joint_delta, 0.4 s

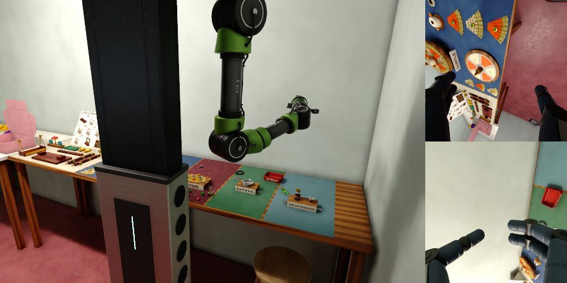R joints 35 -10 114 -82 41 -79, 568 -359 1222, 89 20 -41, -42 3 -91, 34, tips 0 -26 130, 12 25 130, -12 25 130. L joints 33 -23 128 -28 -111 -35, 282 427 1048, 33 34 -88, -94 6 -33, 126, tips 0 75 145, 12 -74 147, -12 -74 147. Torso joints 834. Base. Camera -689 -454 1441, 89 36 -29, 38 -93 0

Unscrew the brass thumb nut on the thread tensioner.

R412472465548229442499t500500500i500500500m500500500 B500500500
